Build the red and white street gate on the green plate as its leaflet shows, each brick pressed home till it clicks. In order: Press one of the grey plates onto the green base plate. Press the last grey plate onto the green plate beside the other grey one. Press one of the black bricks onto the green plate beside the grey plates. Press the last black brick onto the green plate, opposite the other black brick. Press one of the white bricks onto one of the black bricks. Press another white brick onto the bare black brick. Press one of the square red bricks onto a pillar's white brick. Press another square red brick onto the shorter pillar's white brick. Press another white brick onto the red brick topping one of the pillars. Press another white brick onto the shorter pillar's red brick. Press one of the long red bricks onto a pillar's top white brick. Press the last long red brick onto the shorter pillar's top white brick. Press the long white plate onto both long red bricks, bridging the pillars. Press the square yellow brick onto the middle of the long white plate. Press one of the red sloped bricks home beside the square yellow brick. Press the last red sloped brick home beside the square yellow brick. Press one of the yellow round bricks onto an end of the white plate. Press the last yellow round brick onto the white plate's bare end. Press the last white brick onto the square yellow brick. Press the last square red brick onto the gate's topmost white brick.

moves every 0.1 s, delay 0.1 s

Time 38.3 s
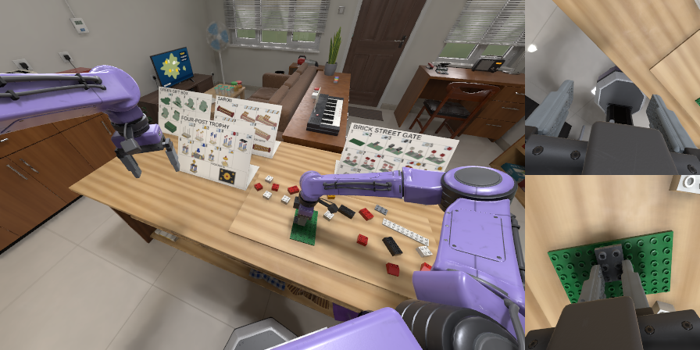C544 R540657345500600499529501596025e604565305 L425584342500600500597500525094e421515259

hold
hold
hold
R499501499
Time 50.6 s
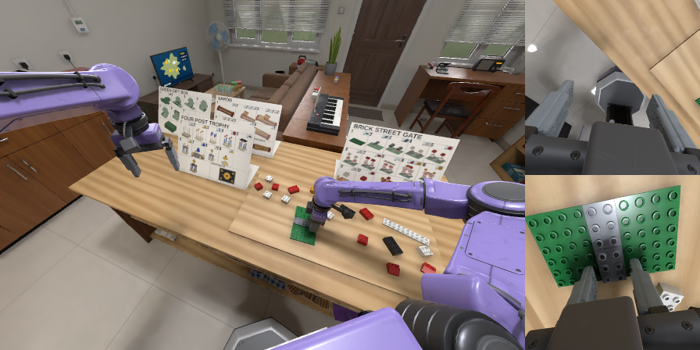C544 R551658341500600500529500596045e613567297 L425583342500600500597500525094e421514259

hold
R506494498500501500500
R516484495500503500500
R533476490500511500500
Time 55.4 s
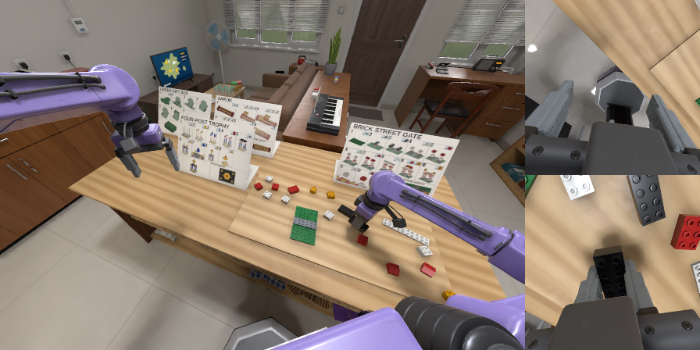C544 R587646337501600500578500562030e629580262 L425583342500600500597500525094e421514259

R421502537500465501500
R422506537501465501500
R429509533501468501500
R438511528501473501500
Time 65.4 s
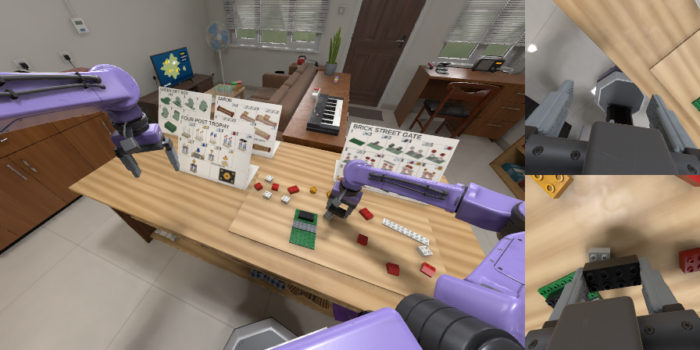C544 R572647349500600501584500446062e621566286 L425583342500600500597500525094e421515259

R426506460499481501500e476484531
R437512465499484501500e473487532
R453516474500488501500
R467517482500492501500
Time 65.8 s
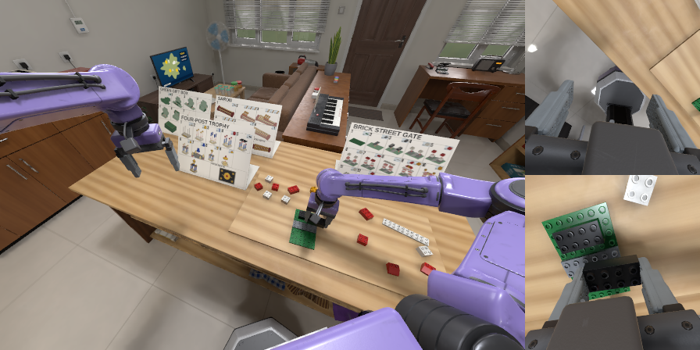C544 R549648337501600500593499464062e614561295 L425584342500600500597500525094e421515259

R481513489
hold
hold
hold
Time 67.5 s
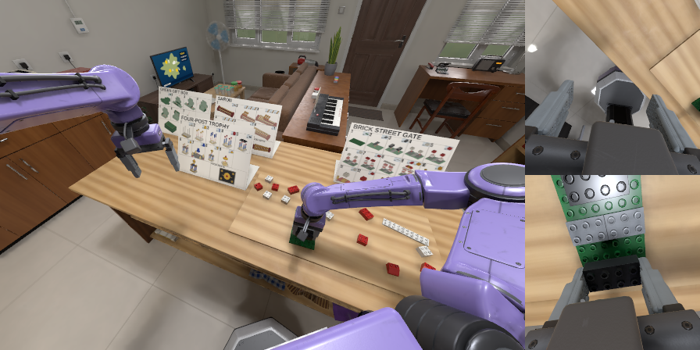C544 R539652328500600500595500470062e608559301 L425584342500600500597500525094e421515259

hold
R500506500e501505501
R501512500
R501516500
R501516500
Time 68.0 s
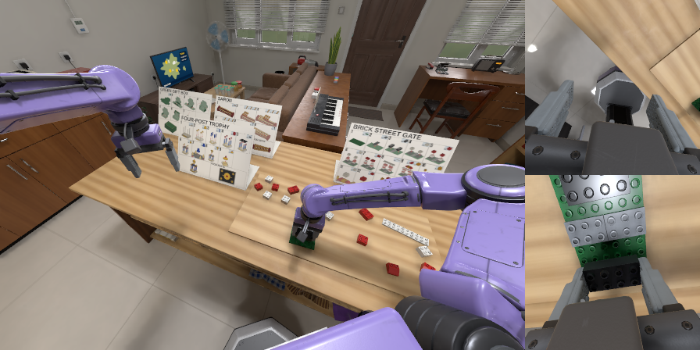C544 R539654328500600500596500470062e608560301 L425584342500600500597500525094e421515259

R500513500
R500509500
R500505500
hold
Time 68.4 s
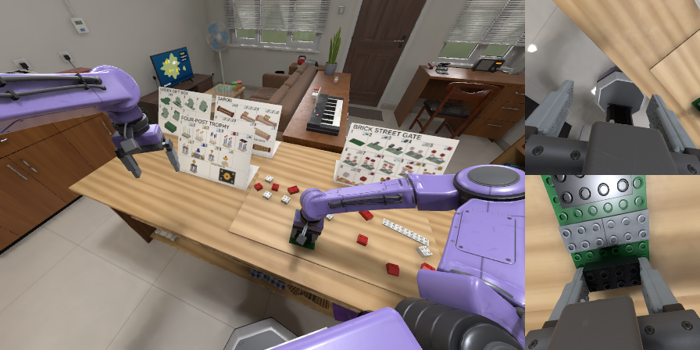C544 R539658328500600500596500470062e607561303 L425584342500600500597500525094e421515259

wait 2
R500506500
R500511500
R500514500
R500516500
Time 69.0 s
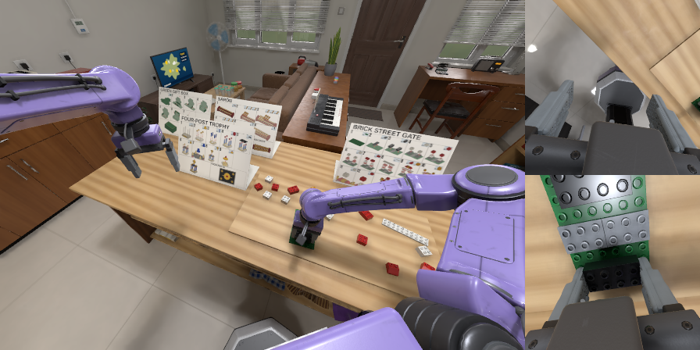C544 R539659329500600501596500470062e607561304 L425584342500600500597500525094e421515259

R500516500
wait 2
R500513500
R500508500
R500502500
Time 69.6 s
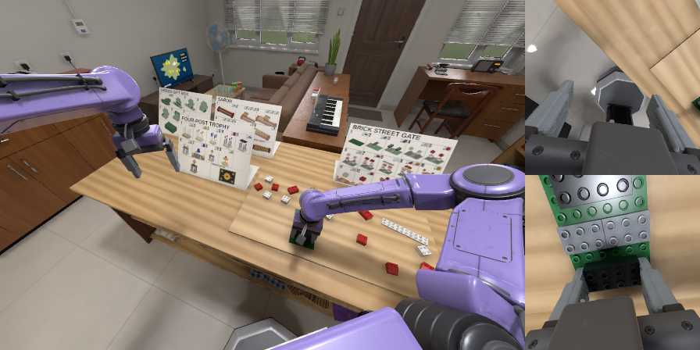C544 R539659329500600501596500470062e606562305 L425584342500600500597500525094e421515260

R500501500
hold
hold
hold
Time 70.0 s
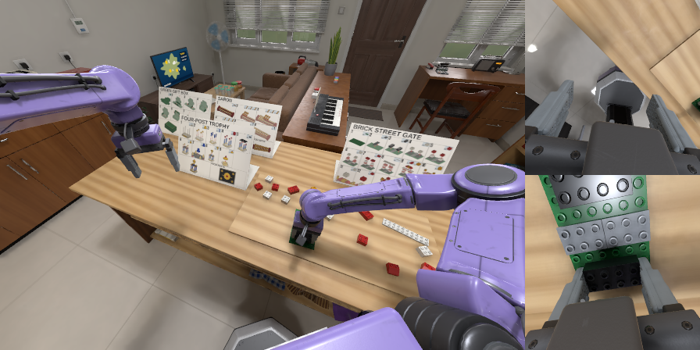C544 R539659328500600501596500470062e606561303 L425584342500600500597500525094e421515259

hold
hold
R500500500500500500500
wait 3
R500500500500500500514
hold
hold
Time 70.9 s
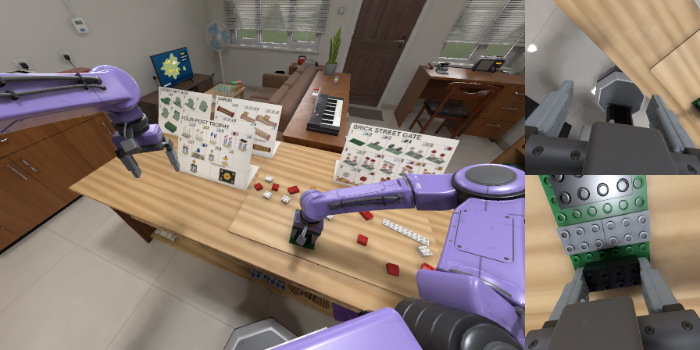C544 R539659328500600501596500470073e606561303 L425584342500600500597500525094e421515259

hold
R500494500
R502480499499499500500
R508462499499498500500
R519445498500495500500e531495465
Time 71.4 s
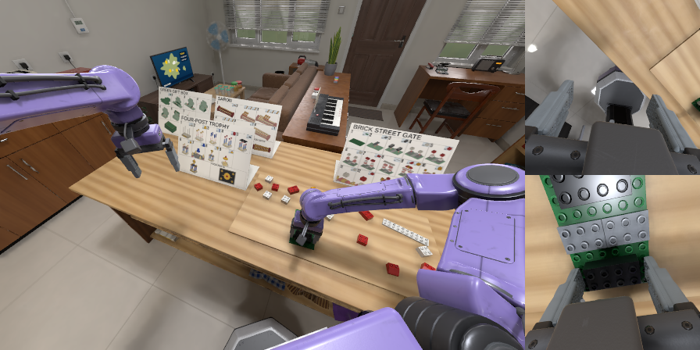C544 R539658328500600500596500470076e607560302 L425584342500600500597500525094e421515259

R533437497500493500500e541507451
R549440494500491500500
R563449491499491500500
R574464490499490500500
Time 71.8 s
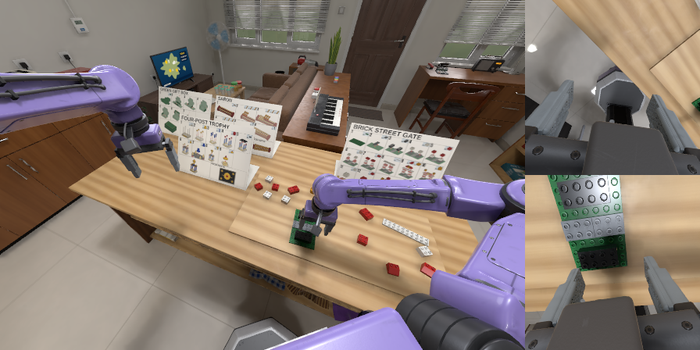C544 R547640328500600501597500476076e618561289 L425584342500600500597500525094e421515259

R580476489499490499500e524582421
R584488489499490499500
R587497489499490498500
R589504488499491498500
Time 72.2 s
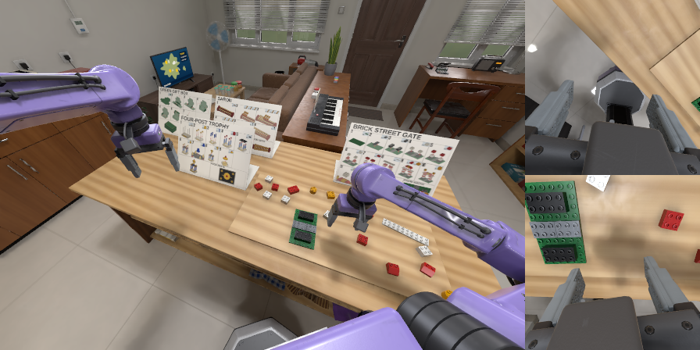C544 R570630325498600500599502487076e628585264 L425584342500600500597500525094e421515259

R590509488499491498500e487544446
R589513488499491498500
R588516488499491498500e486527463
R587519488500491498500e489517469
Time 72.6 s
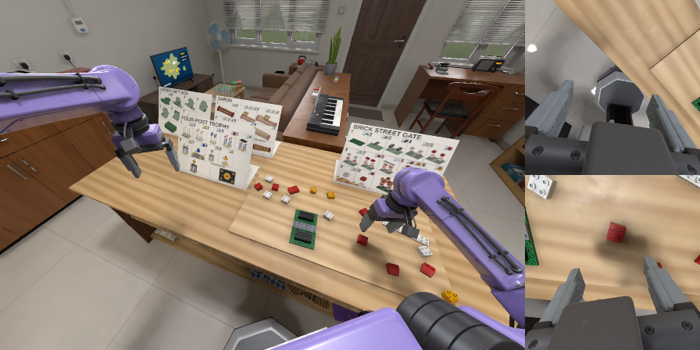C544 R597631322498600500600502497076e625600246 L425584342500600500597500525094e421515259

R587522488500491498500e492509475
R587523488500491499500e494507483
R583524489499491499500e493510492
R574523490500492499500e495508497
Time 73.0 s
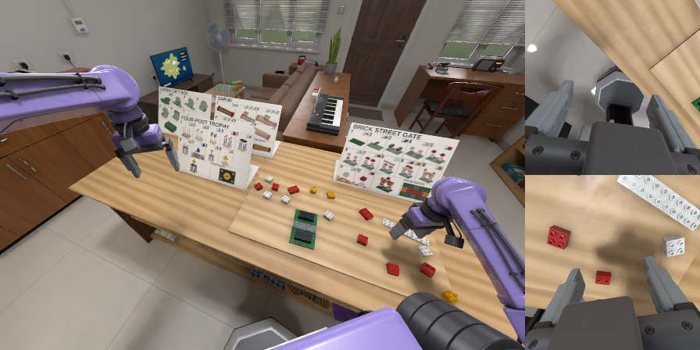C544 R623637319499600500600501507076e622605238 L425584342500600500597500525094e421515259

R562521491500493498500e498504500
R548517493e499502501
R534512494e499502502
R520506497e499502502
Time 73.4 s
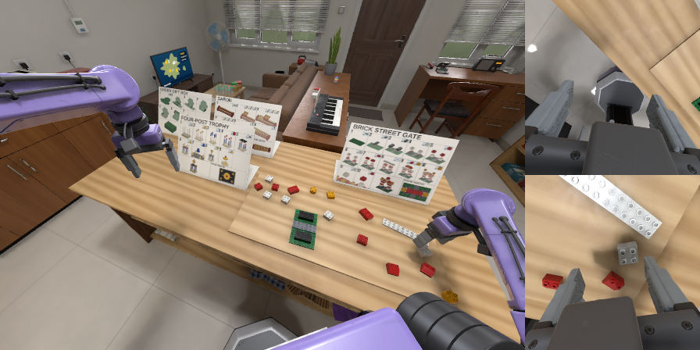C544 R643644316499600500599501514076e621607237 L425584342500600500597500525094e421515259

R510503498
hold
hold
hold
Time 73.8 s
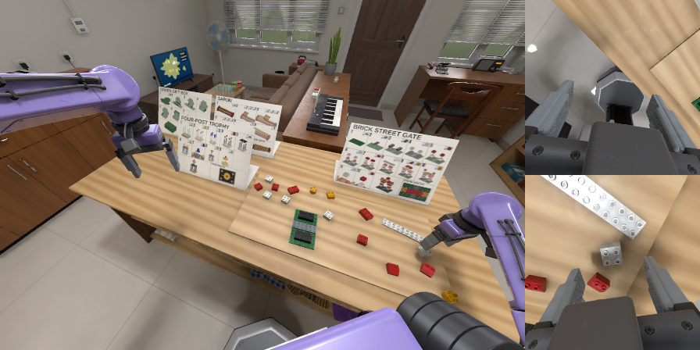C544 R648646316500600500599500515076e621607238 L425584342500600500597500525094e421515259

hold
R500506500500501500468
R500513500
R499523501500502500500
R499529501500503500500e492514501
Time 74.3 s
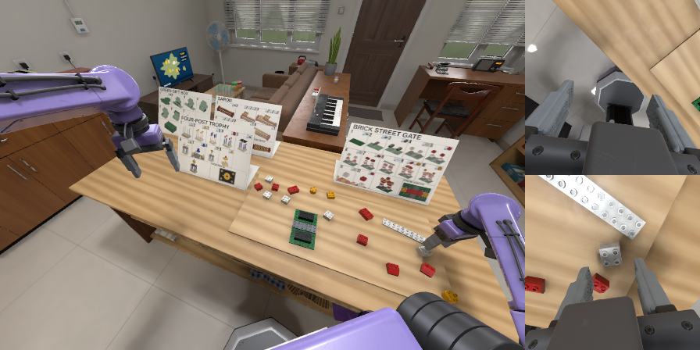C544 R649647316500600500599500515044e621608238 L425584342500600500597500525094e421515259

R499531501
R499529500e494509499
R499523500e498502498
R499517499e501497497
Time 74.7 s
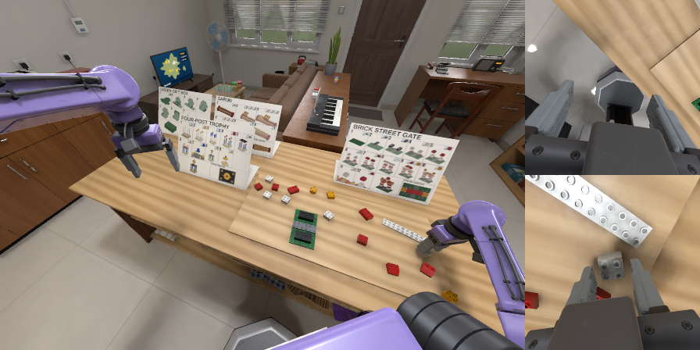C544 R648656316500600500599500512044e619611238 L425584342500600500597500525094e421515259

hold
hold
R500501500
hold
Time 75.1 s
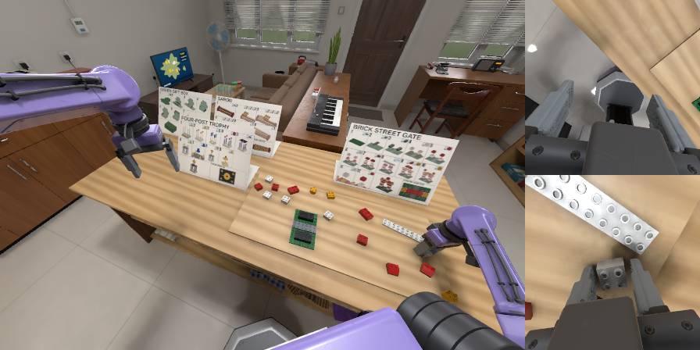C544 R648661316500600500599500512044e619611237 L425584342500600500597500525094e421515259

hold
R500500500500500500460
R500500500500500500460
R500500500500500500460
hold
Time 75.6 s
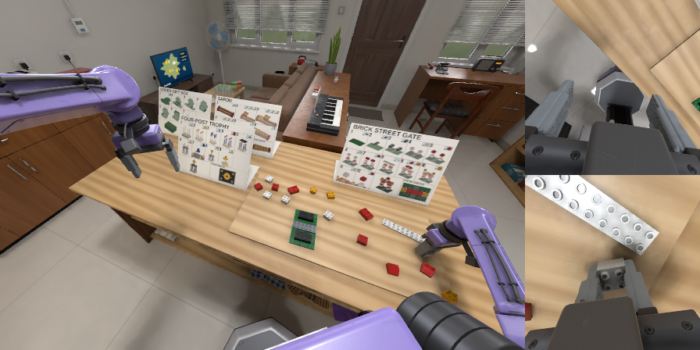C544 R648661316500600500599500512030e619611237 L425584342500600500597500525094e421515259

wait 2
R490490504
R477481508500501500500
R457474515500504500500e509486502
R441474520500506501500e511484507
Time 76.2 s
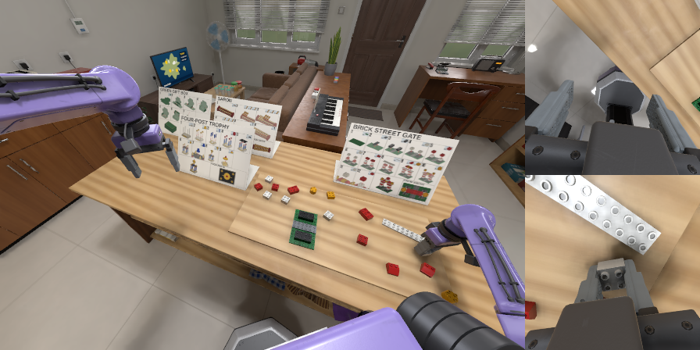C544 R646659317501600500599499512030e619610237 L425584342500600500597500525094e421515259

R429477524500508501500e512482514
R423481527500509501500e513480521
R420484528500510501500e514477528
R419486528500510501500e514474536
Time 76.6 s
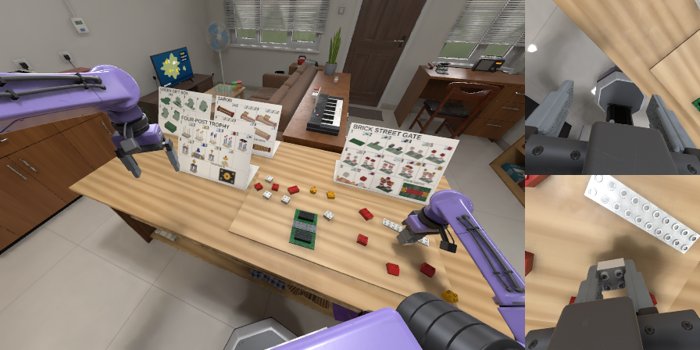C544 R627651323501600500600499504030e623604240 L425584342500600500597500525094e421515259

R419488528500510501500e513470544
R419490527500510501500e511465551
R419491527500510501500e508456559
R419492527500510501500
